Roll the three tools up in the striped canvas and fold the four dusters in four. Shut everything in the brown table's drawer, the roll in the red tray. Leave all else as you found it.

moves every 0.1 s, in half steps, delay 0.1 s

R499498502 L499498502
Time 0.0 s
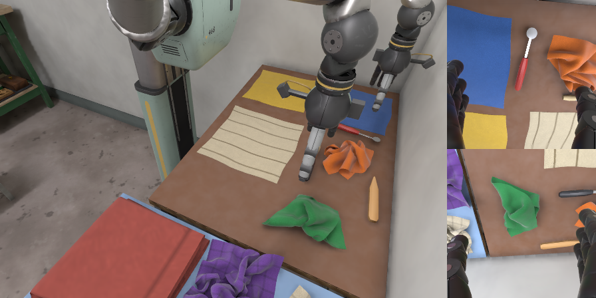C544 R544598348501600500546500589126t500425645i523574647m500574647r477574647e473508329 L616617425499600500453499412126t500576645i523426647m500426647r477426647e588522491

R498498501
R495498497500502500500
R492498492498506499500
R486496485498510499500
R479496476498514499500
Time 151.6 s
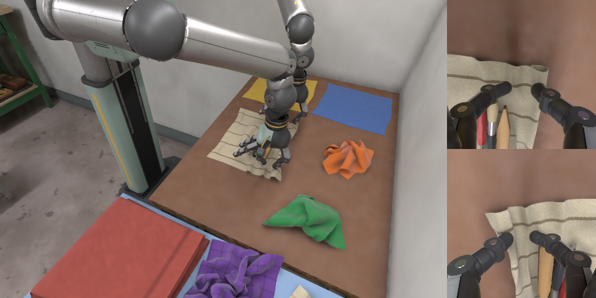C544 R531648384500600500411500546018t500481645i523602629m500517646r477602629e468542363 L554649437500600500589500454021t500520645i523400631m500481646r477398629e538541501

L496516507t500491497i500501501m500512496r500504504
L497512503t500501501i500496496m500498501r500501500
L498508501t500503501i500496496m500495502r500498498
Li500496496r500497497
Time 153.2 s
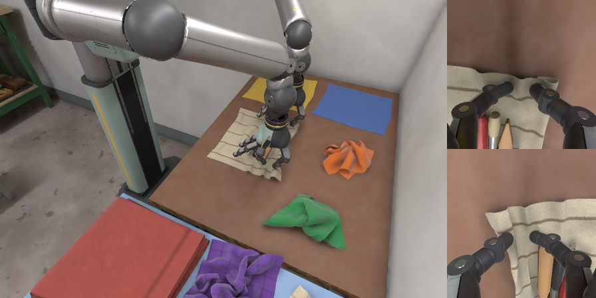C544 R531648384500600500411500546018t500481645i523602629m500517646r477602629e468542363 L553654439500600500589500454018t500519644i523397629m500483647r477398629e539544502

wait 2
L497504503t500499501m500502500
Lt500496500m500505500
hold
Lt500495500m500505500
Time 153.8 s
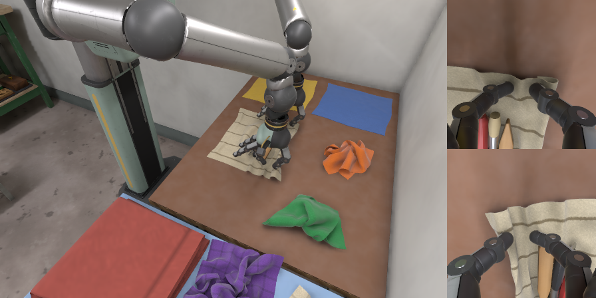C544 R531648384500600500411500546018t500481645i523602629m500517646r477602629e468542363 L553654439501600500589499454016t500518645i523397629m500484646r477398629e539544502

L497502503t500496500m500505500
Lt500496500m500505500
L497504503t500496500m500505500
Lt500496501m500505500
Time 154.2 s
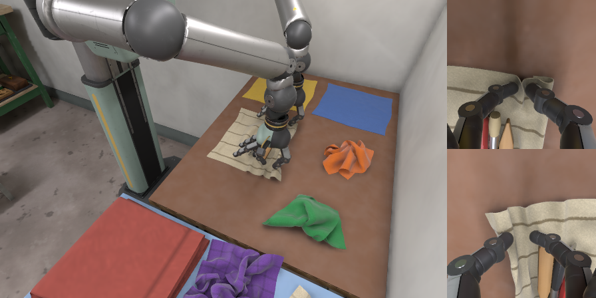C544 R531648384500600500411500546018t500481645i523602629m500517646r477602629e468542363 L553654439501600500589499454006t500513644i523397629m500490647r477398629e539544502

Lm500505500
Lt500496501m500505500
Lt500501500m500506500
Lm500507499
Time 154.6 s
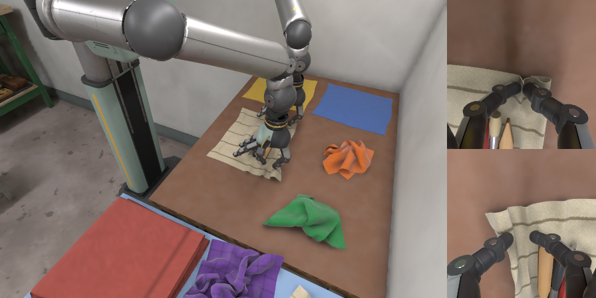C544 R531648384500600500411500546018t500481645i523602629m500517646r477602629e468542363 L553653439501600500589499454000t500510646i523397629m500492648r477398629e539544502

L499504502t500494498i500501501m500510496r500501501
Lt500487495i500505504m500517491r500505504
Lt500481492i500506505m500525485r500506505
Li500506505r500506505
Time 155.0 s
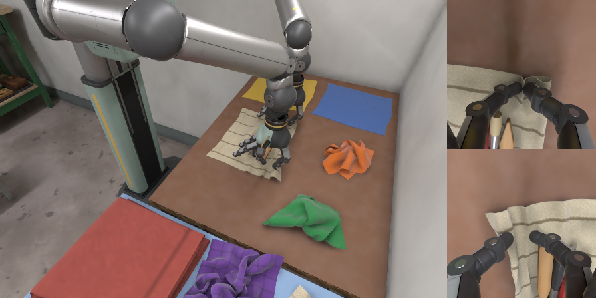C544 R531648384500600500411500546018t500481645i523602629m500517646r477602629e468542363 L553654439500600500589500454000t500511645i523400631m500494648r477400631e539544502

Lt500482491i500506505r500506505
Li500506505r500506505
Li500507505r500507505
Li500507504r500507504
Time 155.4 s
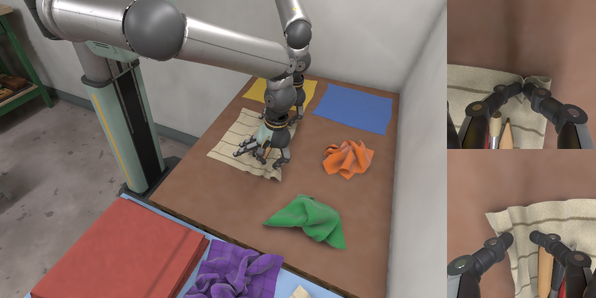C544 R531648384500600500411500546018t500481645i523602629m500517646r477602629e468542363 L553654439501600500589499454000t500510645i523406637m500494647r477407637e539544502

Li500507504r500507504
Li500507504r500507504
Li500507504r500507504
Li500507504r500507503
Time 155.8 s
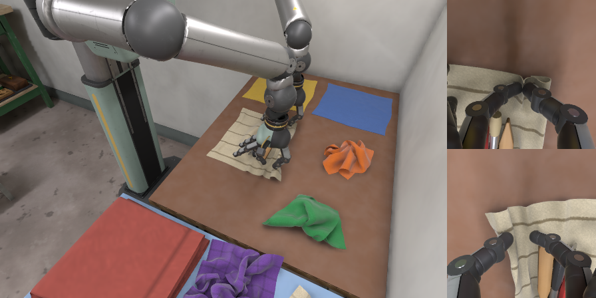C544 R531648384500600500411500546018t500481645i523602629m500517646r477602629e468542363 L553654439501600500589499454000t500510645i523415641m500494647r477415642e539544502

Lr500505502
Li500504502r500504502
hold
hold
L499500502
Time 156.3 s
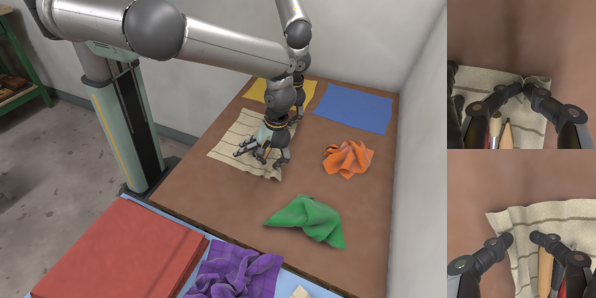C544 R531648384500600500411500546018t500481645i523602629m500517646r477602629e468542363 L553654439501600500589499454000t500510645i523421645m500494647r477422645e539544502

L499494502i500501500
L500484500
L500476500
L500476500
L500476500501498502500
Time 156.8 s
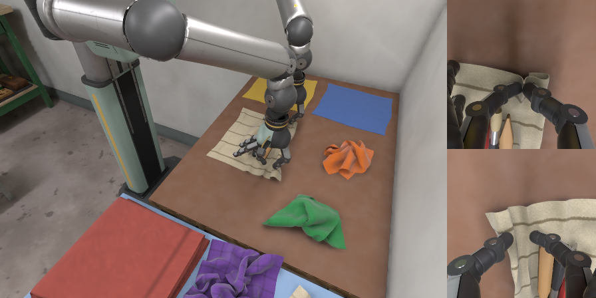C544 R531648384500600500411500546018t500481645i523602629m500517646r477602629e468542363 L554651439500600500589500454000t500510645i523423645m500494647r477422645e539542503

L499474498
L501474498
L499476498
L498476499
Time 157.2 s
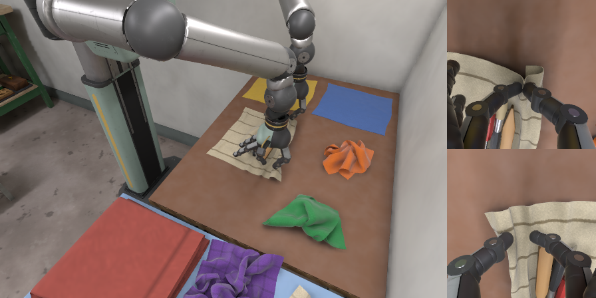C544 R531648384500600500411500546018t500481645i523602629m500517646r477602629e467542363 L554646439500600500589501454000t500510645i523423645m500494647r477422645e539540503

L498474499
L498476499
L498480499
L498486499
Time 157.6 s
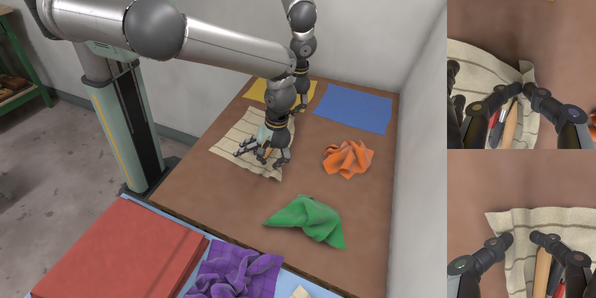C544 R531648384500600500411500546018t500481645i523602629m500517646r477602629e468542363 L554641438500600500589500454000t500510645i523423645m500494647r477422645e538537504

L498492501
L498496501
hold
hold
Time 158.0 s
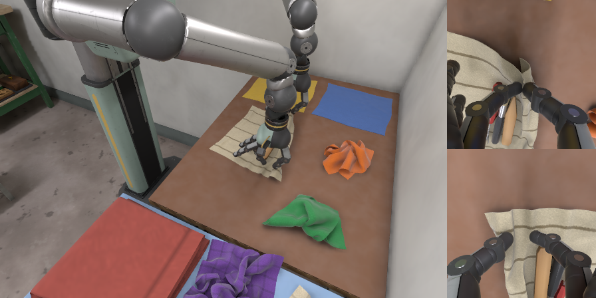C544 R531648384500600500411500546018t500481645i523602629m500517646r477602629e468542363 L554639438499600500589501454000t500510645i523423645m500494647r477422645e538536504

L498498501499500498500
L498496501497500497500
L498496501497500495500
L501496502496500493500
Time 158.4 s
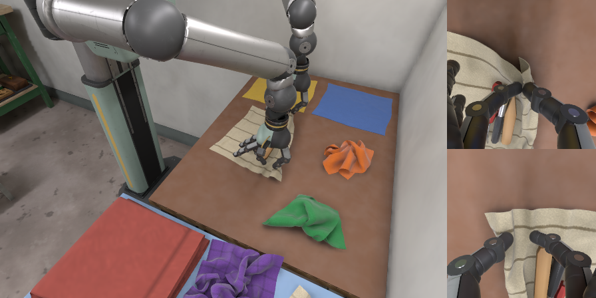C544 R531648384500600500411500546018t500481645i523602629m500517646r477602629e468542363 L554639438501600499589499454000t500510645i523423645m500494647r477422645e538536504

L499496502496500491500
L498496501496500491500
L498496501496500493500
L499496502496500493500
